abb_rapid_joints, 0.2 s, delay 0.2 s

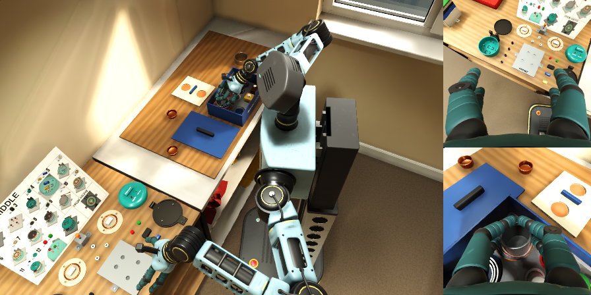R joints 78 121 -117 122 -62 17 -146, 345 -433 84, 66 26 -71, 37 -93 1, 0, tips 19 -8 131, 19 8 131, -19 30 131, -19 -33 131. L joints 84 115 -67 136 -94 67 -60, 402 417 312, 61 5 -79, 9 -100 0, 112, tips 19 66 131, 19 -66 131, -19 -66 131, -19 66 131. Torso joints 717. Base. Camera 82 680 1316, 14 -56 -82, -99 -15 -7
T_ROB_R: MoveAbsJ [78.0,121.0,-116.7,122.4,-61.5,16.7,-145.8], vmax, fine, tool0;
T_ROB_R: g_MoveTo 0.0;
T_ROB_R: Set_thumb [18.7,-8.0,131.2];
T_ROB_R: Set_index [18.6,7.9,131.0];
T_ROB_R: Set_middle [-18.6,30.1,131.1];
T_ROB_R: Set_ring [-18.6,-33.2,130.9];
T_ROB_L: MoveAbsJ [83.8,114.5,-67.0,135.7,-93.9,66.7,-59.7], vmax, fine, tool0;
T_ROB_L: g_MoveTo 111.7;
T_ROB_L: Set_thumb [18.6,66.1,131.0];
T_ROB_L: Set_index [18.6,-66.1,131.0];
T_ROB_L: Set_middle [-18.6,-66.1,131.0];
T_ROB_L: Set_ring [-18.6,66.1,131.0];
Set_torso [717.0];
Set_base [0.0,0.0,0.0];

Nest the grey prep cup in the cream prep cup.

T_ROB_R: MoveAbsJ [83.8,124.4,-120.3,122.3,-57.2,18.7,-150.4], vmax, fine, tool0;
T_ROB_R: g_MoveTo 0.5;
T_ROB_R: Set_thumb [18.7,-8.2,131.7];
T_ROB_R: Set_index [18.6,7.8,131.5];
T_ROB_R: Set_middle [-18.6,25.9,130.5];
T_ROB_R: Set_ring [-18.6,-28.1,130.3];
Set_base [-0.1,-0.1,0.0];
